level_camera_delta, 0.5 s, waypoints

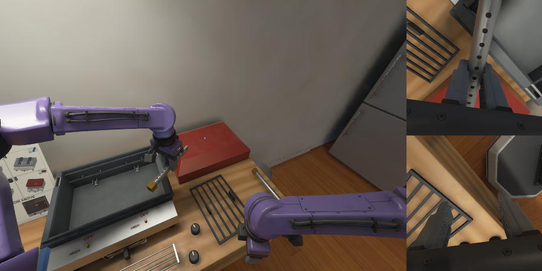R 139 583 171, 1 100 1, -9 1 -100, 65. L -117 479 391, 0 100 1, -87 0 49, 20. Base. Camera 1443, 0 65 76, 100 0 0

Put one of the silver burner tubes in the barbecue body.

R500499500500499500500 L380500505499428500480 B500500500
